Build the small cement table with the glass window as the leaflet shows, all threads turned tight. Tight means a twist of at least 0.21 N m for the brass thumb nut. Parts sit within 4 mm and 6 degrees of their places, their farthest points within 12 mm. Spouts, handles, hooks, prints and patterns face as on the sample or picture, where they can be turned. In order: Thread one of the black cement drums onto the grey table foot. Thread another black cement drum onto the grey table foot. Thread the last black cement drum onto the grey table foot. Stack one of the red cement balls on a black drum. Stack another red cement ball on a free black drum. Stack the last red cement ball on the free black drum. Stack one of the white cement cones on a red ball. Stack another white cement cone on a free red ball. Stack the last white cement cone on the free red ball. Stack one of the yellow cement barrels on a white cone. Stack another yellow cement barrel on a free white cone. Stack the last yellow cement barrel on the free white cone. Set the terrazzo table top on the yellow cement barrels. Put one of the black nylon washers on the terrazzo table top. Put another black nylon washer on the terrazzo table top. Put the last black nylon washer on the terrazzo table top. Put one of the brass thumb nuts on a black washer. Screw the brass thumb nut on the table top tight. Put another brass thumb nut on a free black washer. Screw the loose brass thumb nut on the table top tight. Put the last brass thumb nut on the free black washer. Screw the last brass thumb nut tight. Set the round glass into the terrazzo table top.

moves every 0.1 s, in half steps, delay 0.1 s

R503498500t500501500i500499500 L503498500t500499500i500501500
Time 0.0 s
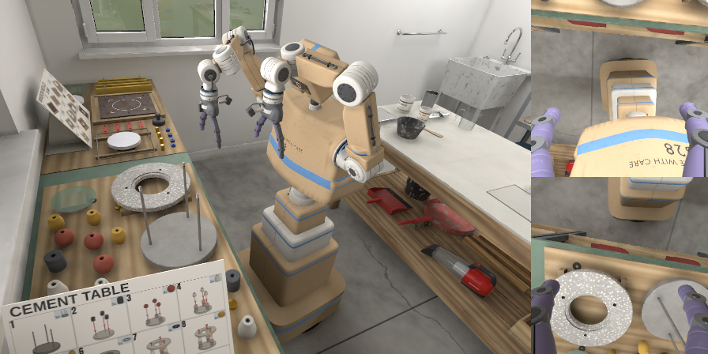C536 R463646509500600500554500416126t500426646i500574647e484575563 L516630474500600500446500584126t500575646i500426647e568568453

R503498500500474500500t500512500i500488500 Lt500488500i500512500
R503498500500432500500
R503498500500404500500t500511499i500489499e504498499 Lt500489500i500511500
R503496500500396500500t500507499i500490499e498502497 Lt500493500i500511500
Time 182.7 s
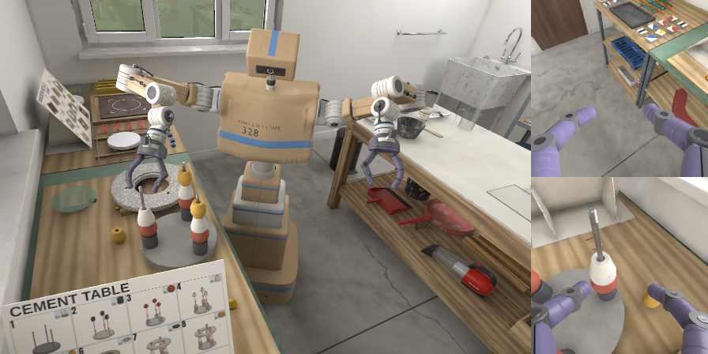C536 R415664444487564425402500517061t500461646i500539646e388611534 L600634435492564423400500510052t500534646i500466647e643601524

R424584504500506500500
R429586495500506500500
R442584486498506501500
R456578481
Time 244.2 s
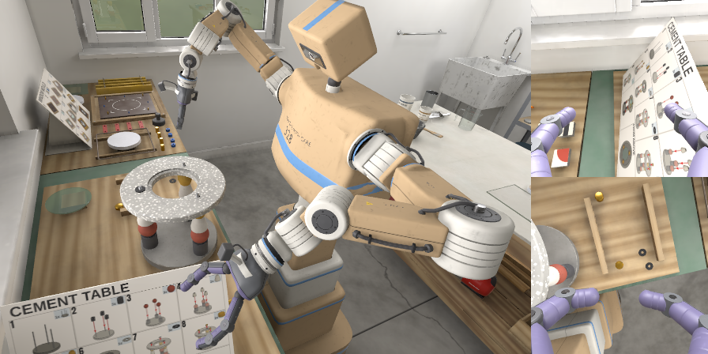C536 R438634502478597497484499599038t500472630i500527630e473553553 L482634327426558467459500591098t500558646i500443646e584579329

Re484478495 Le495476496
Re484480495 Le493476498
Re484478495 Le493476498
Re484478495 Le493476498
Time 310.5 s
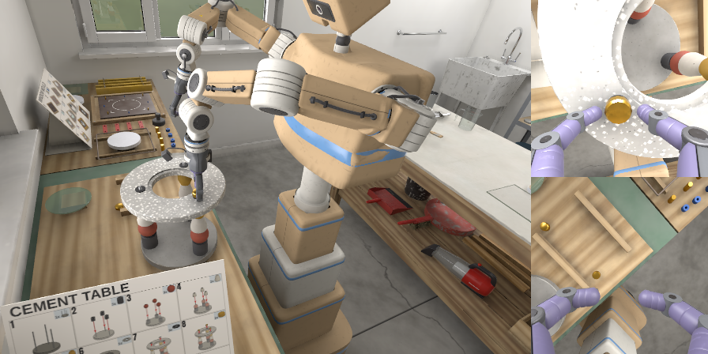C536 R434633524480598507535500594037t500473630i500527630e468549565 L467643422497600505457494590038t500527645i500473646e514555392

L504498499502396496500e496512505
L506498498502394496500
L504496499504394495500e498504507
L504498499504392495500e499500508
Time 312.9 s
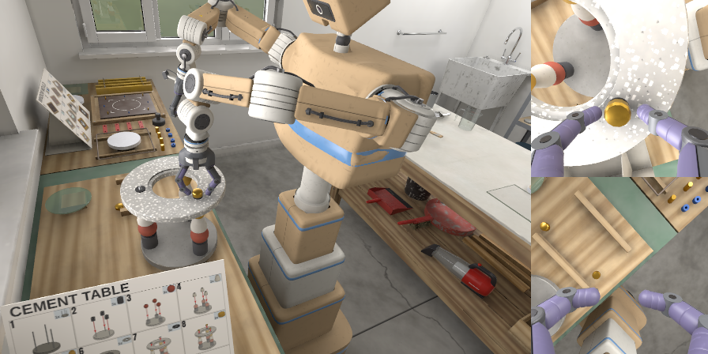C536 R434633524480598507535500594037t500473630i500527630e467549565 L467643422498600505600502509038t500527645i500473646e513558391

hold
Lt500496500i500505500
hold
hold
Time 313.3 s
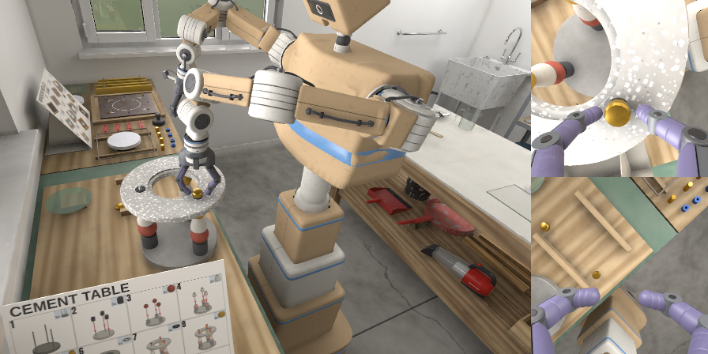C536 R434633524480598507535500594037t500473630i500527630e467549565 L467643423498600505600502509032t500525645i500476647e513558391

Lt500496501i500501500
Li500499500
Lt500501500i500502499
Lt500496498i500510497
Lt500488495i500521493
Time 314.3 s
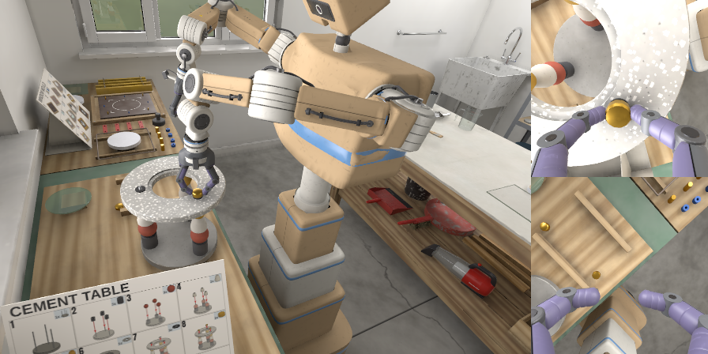C536 R434633524480598507535500594037t500473630i500527630e468549565 L467643423498600505600502509023t500519645i500479646e513558391

L506498498498564504500t500486495i500525490
L506498498499594506500t500487495i500524491
L505498496499604506500
L504498499496606505500t500488495i500523491
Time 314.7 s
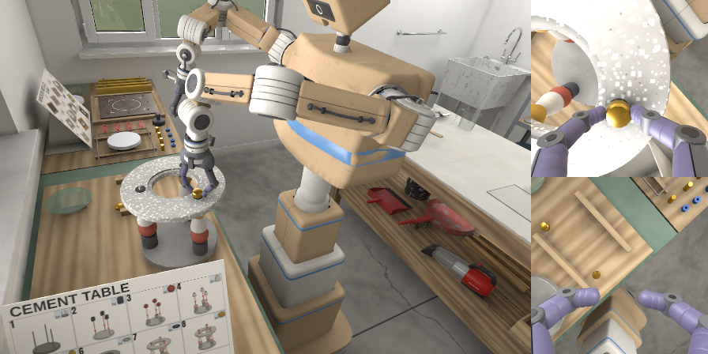C536 R434633524480598507535500594037t500473630i500527630e467549565 L467643422498600505588504453024t500519645i500479646e514555391

L504498499496608505500
L503498500498610507500t500488496
L503496500499608506500i500522492
L504496499499606506500i500521492
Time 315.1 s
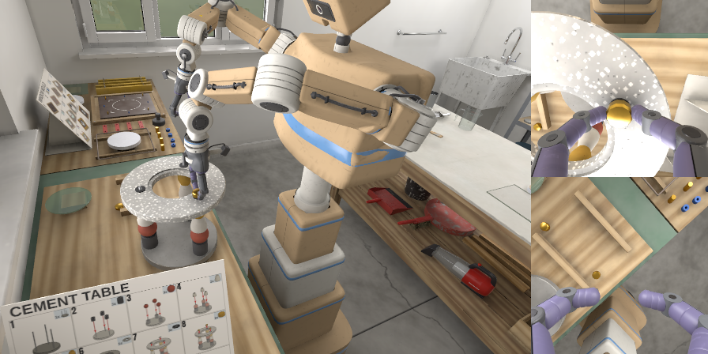C536 R434633524480598507535500594037t500473630i500527630e467549565 L467643422498600505519505402024t500521645i500480646e515551393

L504498499498608507500e500494510
L504498502498608507500t500488496i500519493e499502506
L504498502499606506500i500517493e498504504
L504498502499608506500t500488496i500516494e496506505
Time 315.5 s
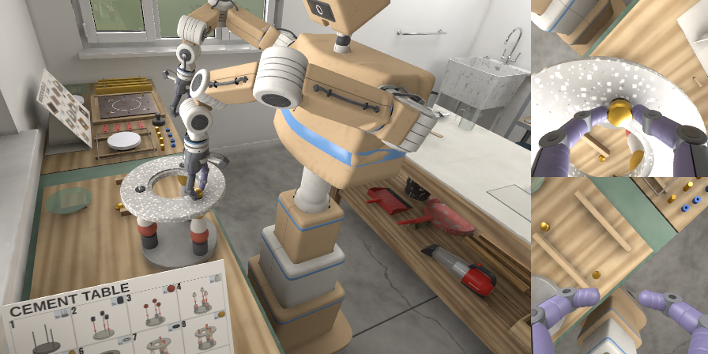C536 R434633524480598507535500594037t500473630i500527630e468549565 L467643422498600504452503412024t500521646i500481646e515549394

L504498502498606504500t500488496i500515494e498506504
L504498502498606504500t500489496e498508504
L505498504499608506500i500514495
L505498504499608506500e500502503
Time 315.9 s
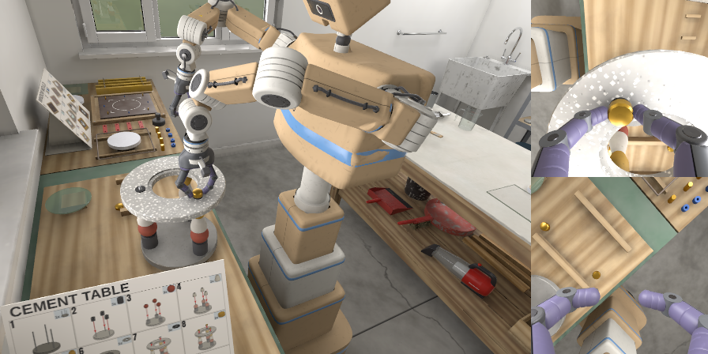C536 R434634524480598507535500594037t500473630i500527630e468549565 L467643422498600504404499470025t500522646i500481646e515549394

L505498504499606506500e497508502
L505498504499608506500e497508502
L505498504499608506500t500486495i500515494e498504504
L506496505498608507500e498504504
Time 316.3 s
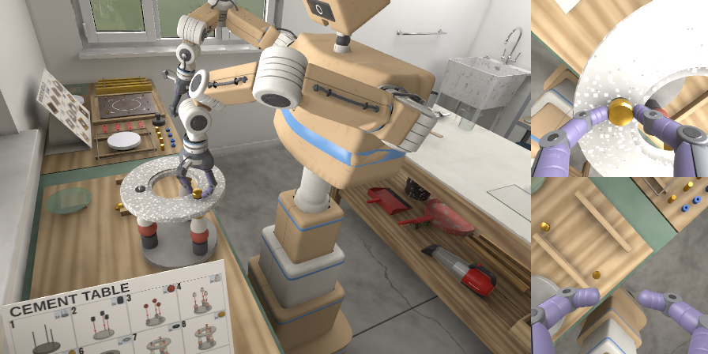C536 R434633524480598507535500594037t500473630i500527630e468549565 L467643422498600505411496546025t500522646i500481646e515549394

L508496504498608507500e497508502
L508498504498610504500e498506504
L506498501498606504500e499504506
L506498501499608506500i500518493e498504504
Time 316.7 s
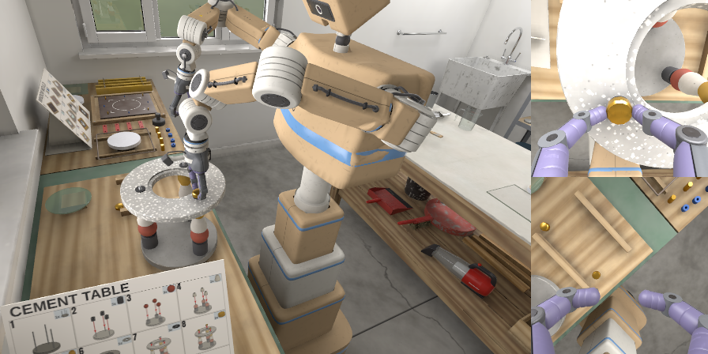C536 R434633524480598507535500594037t500473630i500527630e468549565 L467643422498600504470495595024t500520645i500480646e515549395

L507498500499606506500t500487495i500519493e498504501
L507498500499608506500i500520492
L506498501498606504500
L506496501498582504500
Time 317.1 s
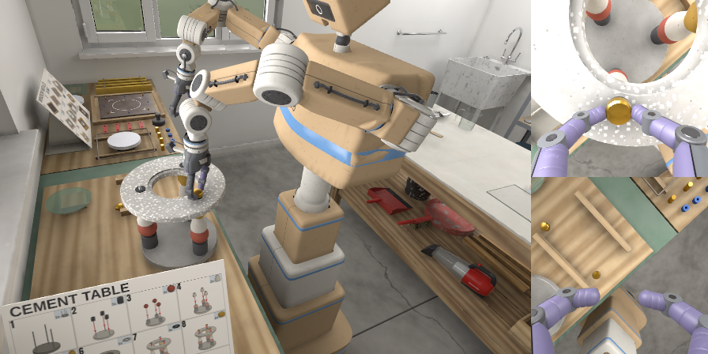C536 R434633524480598507535500594037t500473630i500527630e468549565 L467643422498600505546497589024t500520645i500479646e516547396

L506496501500540503500i500521492
Lt500487495i500522492
hold
L506496501500500500500
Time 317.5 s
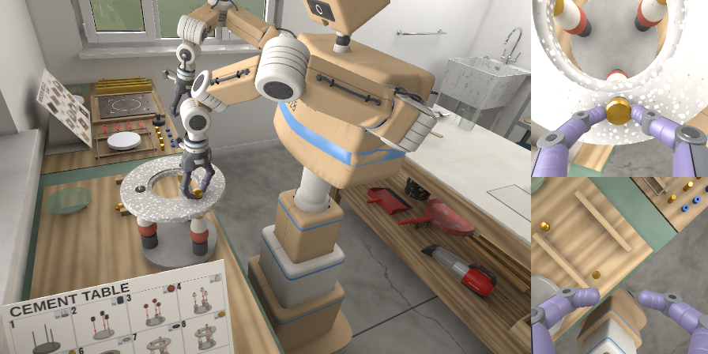C536 R434633524480598507535500594037t500473630i500527630e468549565 L467643422497600504561498579024t500520645i500479646e516546396

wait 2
Lt500494498i500512497
Lt500501500i500501500
Lt500502500i500498500
Lt500504500i500496500
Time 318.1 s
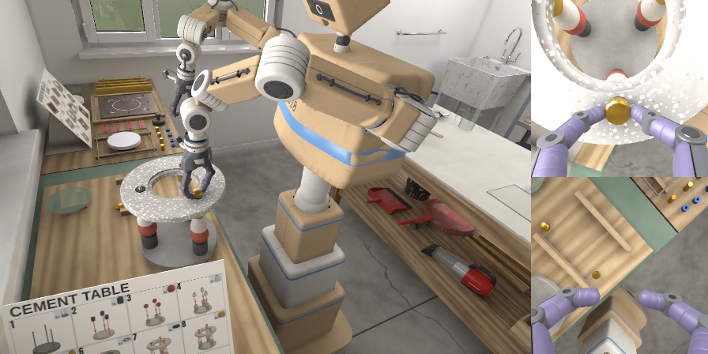C536 R434633524480598507535500594037t500473630i500527630e468549565 L467643422498600504562498579029t500521645i500476647e516546396

Lt500505500i500497499
hold
Lt500502500
Lt500501500i500499500
Lt500502500
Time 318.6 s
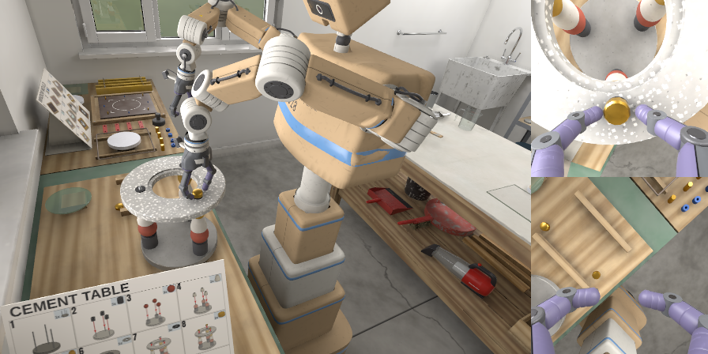C536 R434633524480598507535500594037t500473630i500527630e467549565 L467643423498600504562498579036t500526645i500474646e516546396

Lt500502501
L504496499502474499500
L504496499502430496500
L504498499502400496500
L504498499504388495500
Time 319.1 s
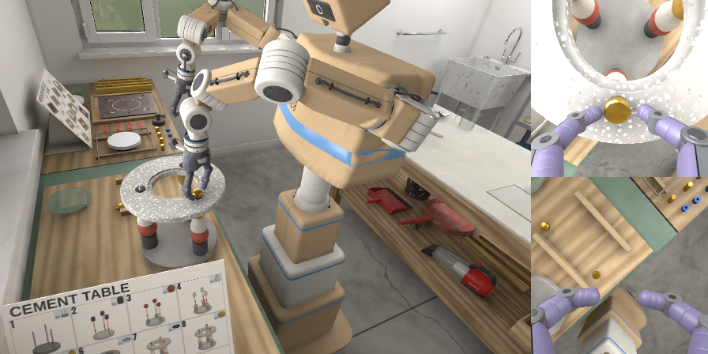C536 R434633524480598507535500594037t500473630i500527630e467549565 L467643423498600505513496599038t500528646i500474646e515549395

L503498498504386495500
L505498496501386494500
L504498499501386494500
L504498499504386495500
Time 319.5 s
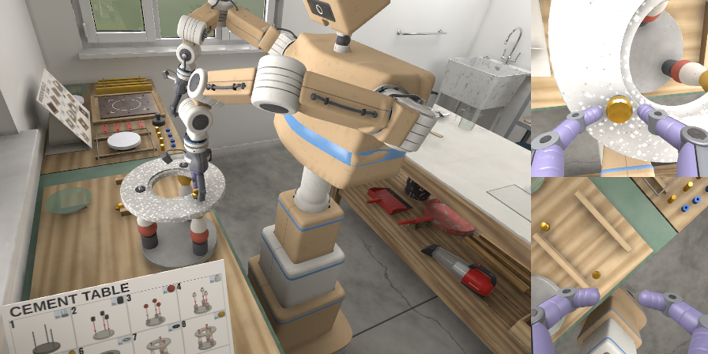C536 R434633524480598507535500594037t500473630i500527630e467549565 L467642422498600505443495582038t500528646i500474646e514554392

L504498499504388495500
L506498498502388493500
L506498498501388494500e498508507
L504498499501386494500e500496510
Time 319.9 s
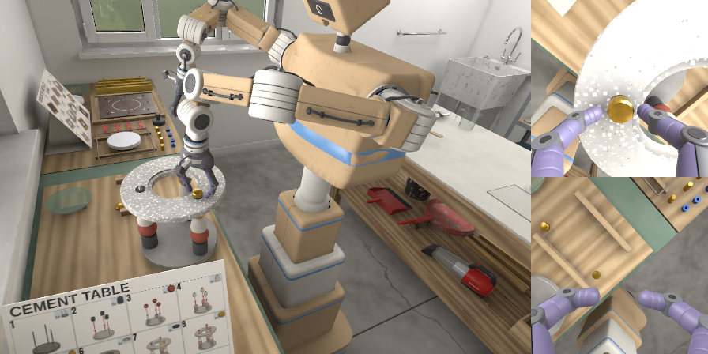C536 R434633524480598507535500594037t500473630i500527630e467549565 L467643422498600505401497514038t500528646i500474646e513558391

L506496501504386495500e499498508
L504496499504388495500e498506507
L503498498504388495500e498506507
L504498499504388495500e499500508
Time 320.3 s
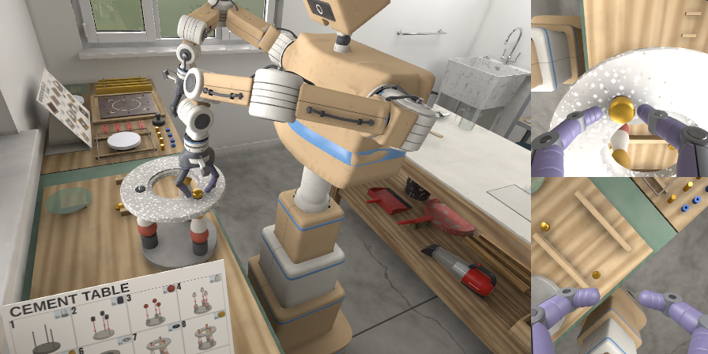C536 R434634524480598507535500594037t500473630i500527630e467549565 L467643423498600505430502429038t500528646i500474646e513557391

L506498498502388496500e499500506
L506498498501386494500e499502506
L504498499504384495500e498506507
L504498499504384495500e499500508
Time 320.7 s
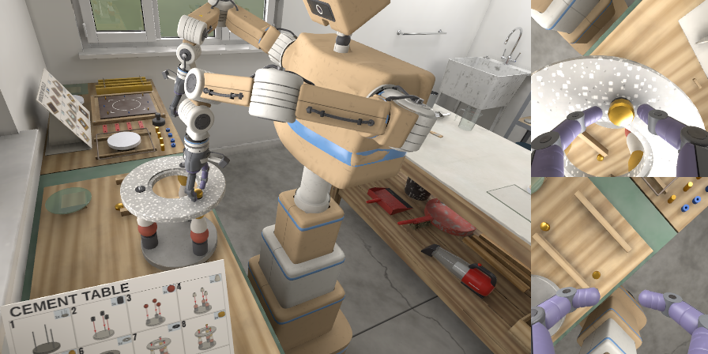C536 R434633524480598507535500594037t500473630i500527630e467549565 L467643423497600505506505400038t500528646i500474646e513557391

L504498499504386495500
L504496499504388495500e498506507
L505496496504386495500e499500506
L506498498504388495500e499498508
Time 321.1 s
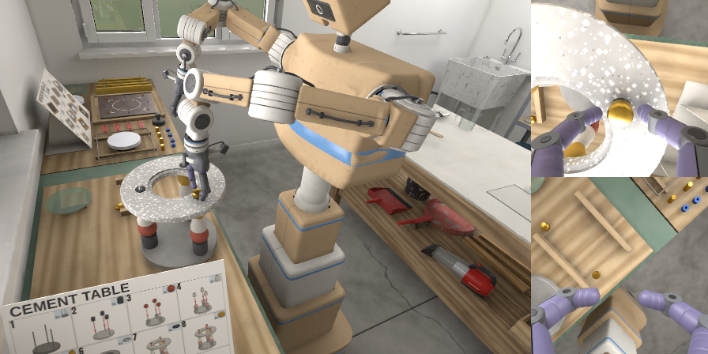C536 R434633524480598507535500594037t500473630i500527630e467549565 L467642422498600505571505429038t500528646i500474646e513557391

L504498499504388495500e499500506
L504496499504386495500
L504498499502410496500e498508507
L506500498500456497500
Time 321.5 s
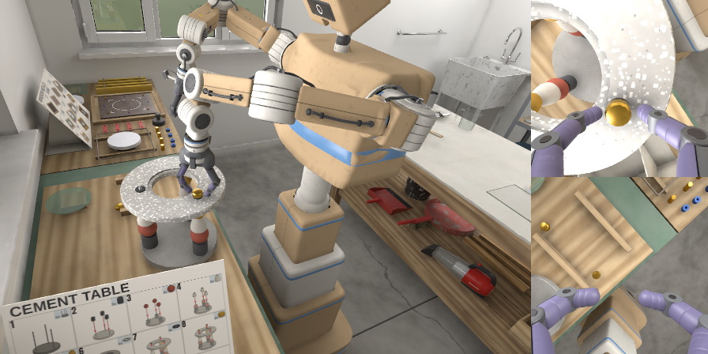C536 R434634524480598507535500594037t500473630i500527630e467549565 L467643423498600505600502498038t500528646i500474646e513558391

hold
L504496499
hold
hold
L502500496496500498500t500495500i500504501
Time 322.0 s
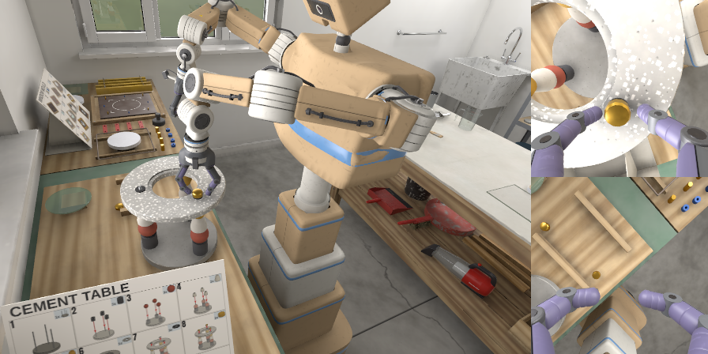C536 R434633524480598507535500594037t500473630i500527630e468549565 L467642423498600505600502503038t500528646i500474646e513558392

L499502496492500496500
L500500497493500498500t500495500i500504500
L503498500497508500500t500498500
L504498499498546501500t500494498i500509497e503484510
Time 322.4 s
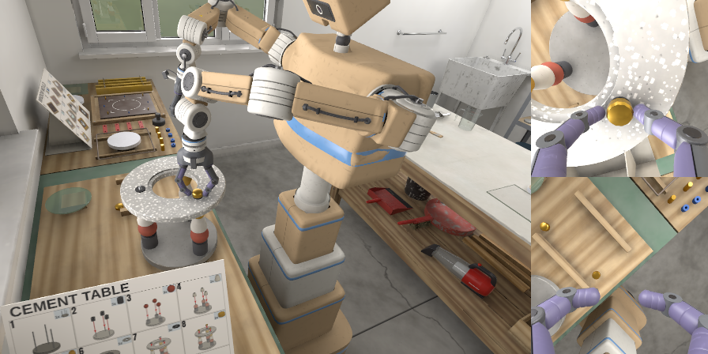C536 R434634524480598507535500594037t500473630i500527630e468549565 L466643422500600500600500501029t500523646i500477647e513558397

L505498496500586503500t500488496i500518494
L505496496500608500500t500484494i500521492
L503496498500614500500
L504496499500614500500i500522491
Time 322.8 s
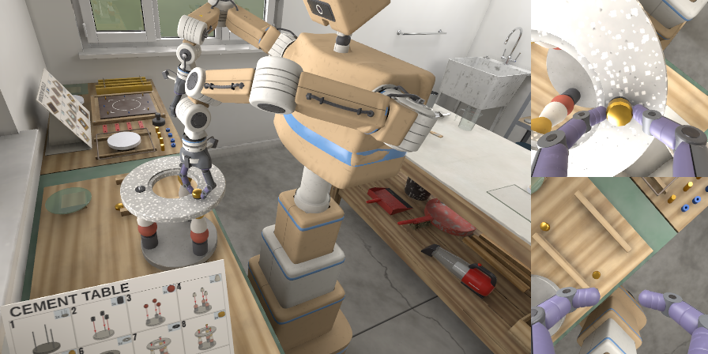C536 R434633524480598507535500594037t500473630i500527630e467549565 L466643422500600500576500435024t500521646i500480646e514553398

L504496499501614502500i500521492e501496504
L504496499501614502500i500520492e498506501
L503496498498616501500t500487495e498508504
L504496499498614501500i500519493e499504508
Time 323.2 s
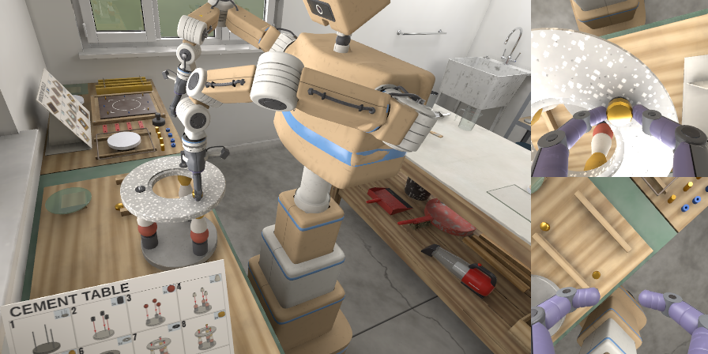C536 R434633524480598507535500594037t500473630i500527630e467549565 L466643422500600501504501400024t500521646i500480646e514553398

L504496499498614501500e499504506
L503496498500616500500e499504506
L503496498500614500500e499504506
L503496498498616501500e499504506
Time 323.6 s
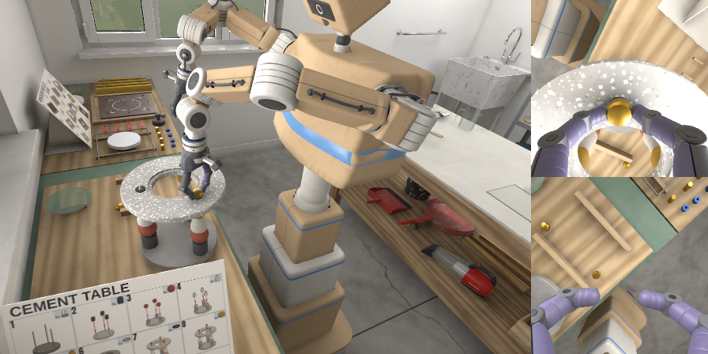C536 R434633524480598507535500594037t500473630i500527630e467549565 L466643422500600500429500430024t500520645i500480646e514553398

L504496499500616503500e498506504
L503496498500614500500t500488496i500518493
L503496498500612500500e500500507
L504494499500612503500t500489496e500500503
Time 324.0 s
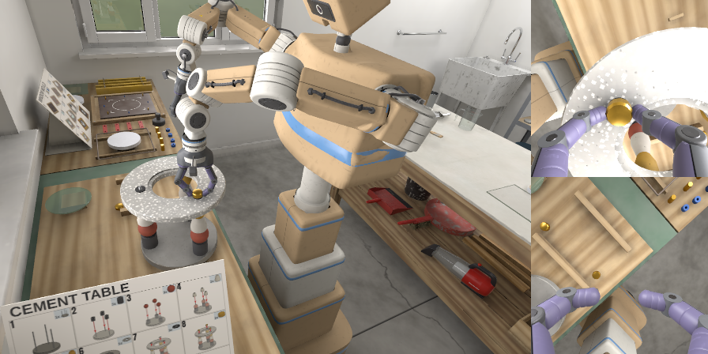C536 R434634524480598507535500594037t500473630i500527630e467549565 L466643422500600500401500515024t500520646i500480646e514553398

L504496499500614503500e500500503
L503496498500616500500e499504506
L503494498500616500500e498508507
L504496499500614500500e500504503
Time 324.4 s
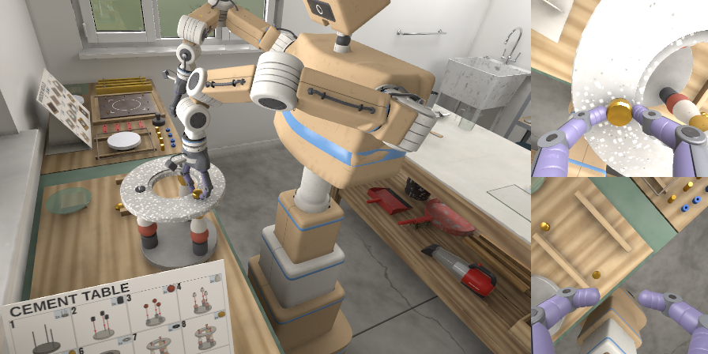C536 R434633524480598507535500594037t500473630i500527630e467549565 L466643422500600500437500577024t500521646i500480646e514553398

L503496498500614503500e500500503
L503494498500614503500e500502503
L504494499500614500500e499504506
L504496499500614500500e499502506
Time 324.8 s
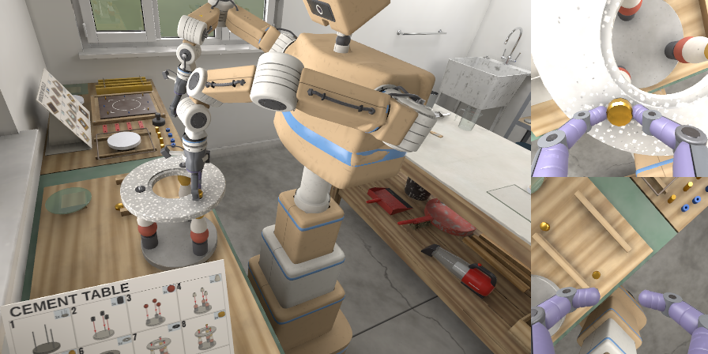C536 R434633524480598507535500594037t500473630i500527630e467549565 L467643422500600500515500599024t500521646i500480646e514553398

L503496498500606500500e499502506
L503494498500568500500
hold
hold
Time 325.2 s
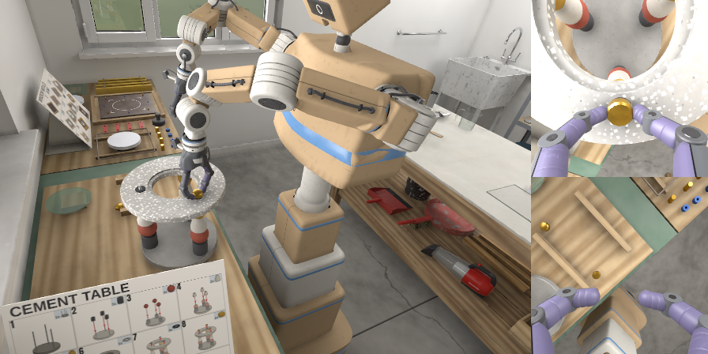C536 R434633524480598507535500594037t500473630i500527630e467549565 L466643422500600500561500579024t500521646i500480646e514553398

L504494499501500502500
hold
hold
hold
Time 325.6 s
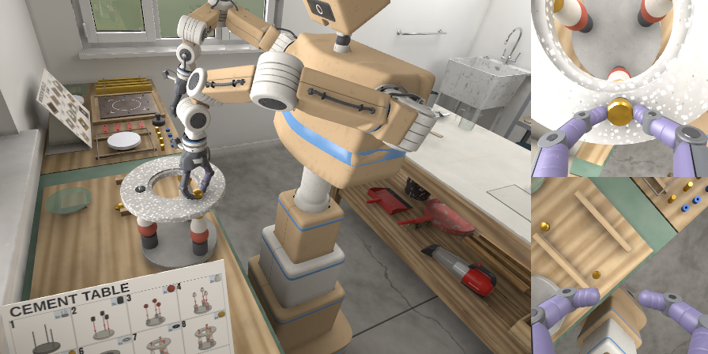C536 R434633524480598507535500594037t500473630i500527630e467549565 L466643422500600500561500579026t500522646i500480646e514553398

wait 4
Lt500494498i500509497
Lt500501500i500501500
Lt500502500i500498500
L504494499t500504500i500496500
Lt500505500i500494500
Li500494500
Li500496500
